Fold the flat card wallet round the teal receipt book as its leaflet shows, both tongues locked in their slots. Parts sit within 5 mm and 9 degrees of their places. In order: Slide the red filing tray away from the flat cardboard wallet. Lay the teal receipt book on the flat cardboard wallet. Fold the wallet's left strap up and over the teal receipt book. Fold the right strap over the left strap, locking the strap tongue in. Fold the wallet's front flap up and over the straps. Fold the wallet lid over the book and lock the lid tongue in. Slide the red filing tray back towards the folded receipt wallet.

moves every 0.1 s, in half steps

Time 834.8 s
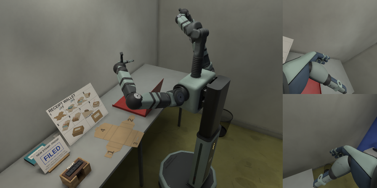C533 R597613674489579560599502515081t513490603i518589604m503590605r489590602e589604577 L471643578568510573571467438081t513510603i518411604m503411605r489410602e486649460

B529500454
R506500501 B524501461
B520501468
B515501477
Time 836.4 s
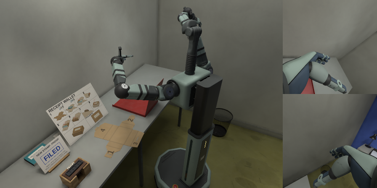C533 R608613680497579561600502502081t513490603i518589604m503590605r489590602e587604587 L470646602577514562563471428081t513509604i518412605m503412605r489412602e468649486

L491576502501514538500t500491501i500509501m500509500r500509500
L490596501500520547500t500490500i500510500m500510500r500510500
L491608495501524551500t500490500i500510500m500511500r500511500
L494608490502526553500t500489500i500510500m500511500r500511500
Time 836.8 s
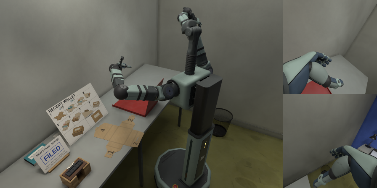C533 R607613680497579561600502502081t513490603i518589604m503590605r489590602e587604587 L467668601576540551558493419058t513496604i518426605m503425605r490425602e466652487

L496608485504526554500t500489500i500510500m500511500r500511500
L497608481502528553500t500497500i500501500m500501500r500505500
L498608478502530553500t500491500i500504500m500502500r500505500
L501608476504530551500t500499500m500503500r500502500
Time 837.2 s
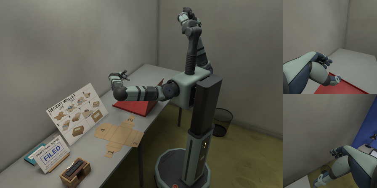C533 R608613680497579561600502502081t513490603i518589604m503590605r489590602e587604587 L465692597564566538539515409043t513487605i518432606m503431605r490434602e465655488

L503606472505532550500t500497500i500505500m500505500r500503500
L504604468504534549500t500496500m500502500
L505604465506534547500t501487498i500507499m500503499r500501500
L508600462506536547500t500499500i500501500m500501500e494518505
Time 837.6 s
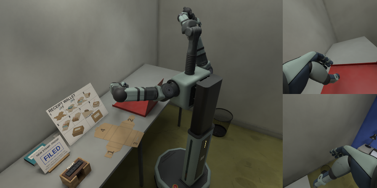C533 R607613680497579561600502502081t513490603i518589604m503590605r489590602e587604587 L465716590545585528508528404030t513480604i518439605m503436605r490435602e464657489

L509598458507538546500t500504500i500499500m500501500
L510596455508538543500
L513594453508540543500
L516586453508540540500
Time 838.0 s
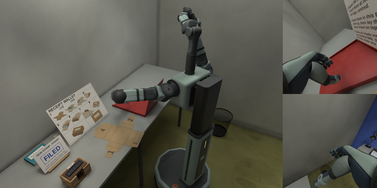C533 R607613680497579561600502502081t513490603i518589604m503590605r489590602e587603587 L466737580523594523472530409037t513485604i518436605m504436605r490435602e463661489

L515566462509532532500
L509542474505522522500
L507522484502512512500
L504510492501506507500
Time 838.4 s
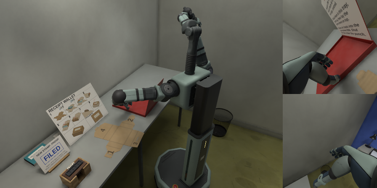C533 R607613680497579561600502502081t513490603i518589604m503590605r489590602e587603587 L467745575514596524455528415037t513486604i518436605m504436605r490435602e463662490

L503504497
hold
hold
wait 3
L504496499
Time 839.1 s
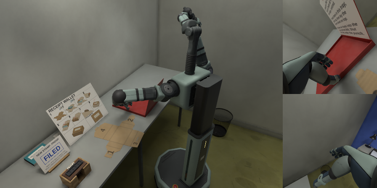C533 R607613680497579561600502502081t513490603i518589604m503590605r489590602e587603587 L467746575513596524455527415037t513486604i518436605m504436605r490435602e463662490

hold
L504496499
hold
hold
L502520509t500498500i500502500m500501500r500502500
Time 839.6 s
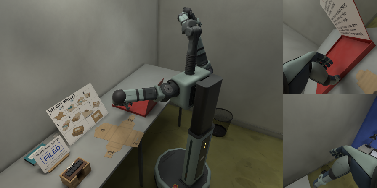C533 R607613680497579561600502502081t513490603i518589604m503590605r489590602e587603587 L468745575513596524455527415037t513486604i518436605m504436605r490435602e463662490

L503540516500502500500t500495500i500505500m500505500r500505500
L504548517i500505500r500505500
L504542515500502500500t500496500m500505500r500504500
L504534507i500502500m500501500
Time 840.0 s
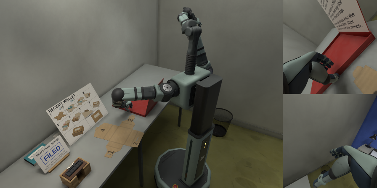C533 R607613680497579561600502502081t513490603i518589604m503590605r489590602e587603587 L468755578513596524454527416027t513481604i518441605m504441605r490441602e460665499

L504524502t500492499i500505499m500502500
L503514497t500499500i500501500m500501500
L502506499t500496500i500502500m500502500
Lt499503500i500498500m499500500
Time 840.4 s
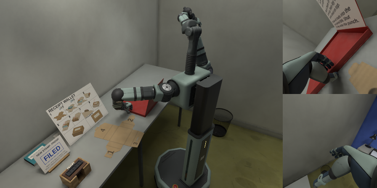C533 R608613680497579561600502502081t513490603i518589604m503590605r489590602e587603587 L468758578513596524453527416021t513477604i518444605m504443605r490441602e459667501

Li500498500m500499500
Lm500499500
hold
Lt500499500i500501500m500502500r500502500
Lt500496500i500504500m500505500r500505500
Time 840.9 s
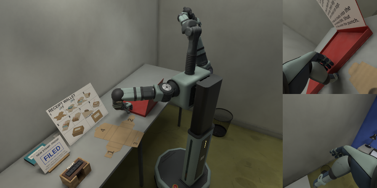C533 R607613680497579561600502502081t513490603i518589604m503590605r489590602e587603587 L468759578513596524453527416025t512479604i518442605m503442605r490442602e459667501

Lr500505500
Lt500496500i500504500m500505500r500505500
Li500504500m500505500r500505500
Lt500497500i500504500m500505500r500505500
